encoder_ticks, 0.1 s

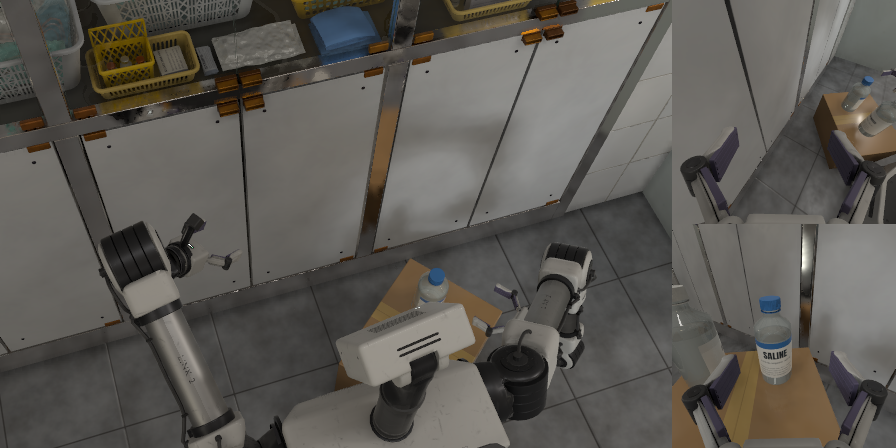R joints 64 44 81 101 -104 -6, 397 -437 412, 81 58 -9, 59 -81 0, 96. L joints 124 10 107 -80 50 18, 613 141 659, 43 -75 -51, -87 -50 0, 96. Torso joints 367. Camera -277 282 2257, 46 -21 -86, -32 -95 6
2775,2546,2967,3200,861,1977,96,3458,2166,3261,1135,2613,2252,96,367

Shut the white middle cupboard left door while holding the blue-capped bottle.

2786,2571,2973,3172,863,1978,96,3458,2166,3260,1135,2613,2252,96,367
